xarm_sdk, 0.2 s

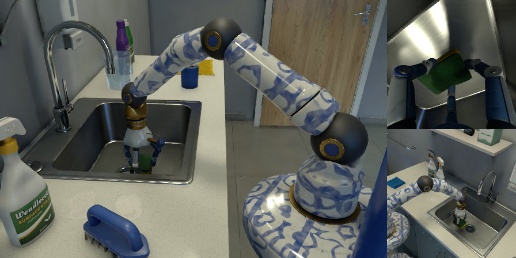R 615 56 829, 0 0 -100, 46 89 0, 58, tips 0 -41 147, 30 17 147, -31 18 147. Camera -48 668 1450, 52 -71 -48, -81 -59 0
arm.set_servo_cartesian([614.6, 56.3, 828.8, 179.9, 0.3, 152.9])
arm.set_gripper_position(349)
arm.move_thumb(0.0, -40.5, 147.0)
arm.move_index(30.1, 17.4, 147.3)
arm.move_middle(-31.3, 18.0, 147.0)

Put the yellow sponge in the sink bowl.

arm.set_servo_cartesian([614.8, 56.4, 790.5, 179.8, 0.5, 153.0])
arm.set_gripper_position(258)
arm.move_thumb(0.0, -37.5, 145.8)
arm.move_index(27.0, 15.3, 146.1)
arm.move_middle(-27.0, 15.4, 146.2)
